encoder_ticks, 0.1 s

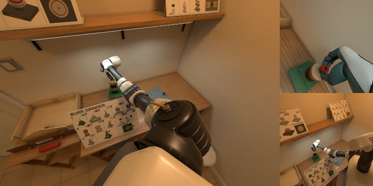R joints 47 24 54 20 -67 -5, 636 -462 224, 0 0 -100, 99 -16 0, 19, tips 14 30 124, 23 63 125, 6 64 126, -9 40 58, -21 40 53. Torso joints 442. Base. Head -55 49. Camera 38 -70 772, 38 -54 -75, -82 -58 0
2588,2319,2665,2271,1289,1986,19,14,30,124,23,63,125,6,64,126,-9,40,58,-21,40,53,442,0,0,2048,1425,2600

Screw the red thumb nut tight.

2581,2265,2662,2040,1278,2309,4,16,41,121,22,58,124,6,57,123,-9,41,57,-21,41,52,442,0,0,2048,1425,2600
